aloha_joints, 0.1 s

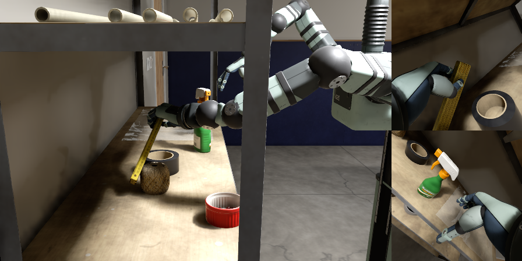R joints 155 35 48 125 57 -5 -7, 465 -171 207, 0 0 -100, 100 0 0, 81, tips 13 -10 103, 18 89 104, 3 90 105, -11 90 102. L joints 111 36 32 71 -31 -8 -41, 701 169 152, 37 -59 -72, -75 27 -60, 9, tips 19 -42 97, 18 -67 108, 3 -61 105, -10 -57 102. Torso joints 788. Camera 599 1175 410, 1 -97 -26, -100 -1 0
[1.934, 0.620, 0.550, 1.236, -0.535, -0.144, -0.712, 0.11, 0.019, -0.042, 0.097, 0.018, -0.067, 0.108, 0.003, -0.061, 0.105, -0.010, -0.057, 0.102, 2.705, 0.609, 0.845, 2.182, 1.002, -0.093, -0.119, 1.00, 0.013, -0.010, 0.103, 0.018, 0.089, 0.104, 0.003, 0.090, 0.105, -0.011, 0.090, 0.102, 0.788]

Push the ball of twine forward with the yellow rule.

[2.000, 0.680, 0.551, 1.380, -0.458, -0.120, -0.738, 0.00, 0.020, -0.067, 0.075, 0.018, -0.054, 0.107, 0.003, -0.050, 0.102, -0.010, -0.053, 0.101, 2.703, 0.610, 0.845, 2.186, 1.001, -0.088, -0.116, 1.00, 0.013, -0.010, 0.103, 0.018, 0.089, 0.104, 0.003, 0.090, 0.105, -0.011, 0.090, 0.102, 0.789]
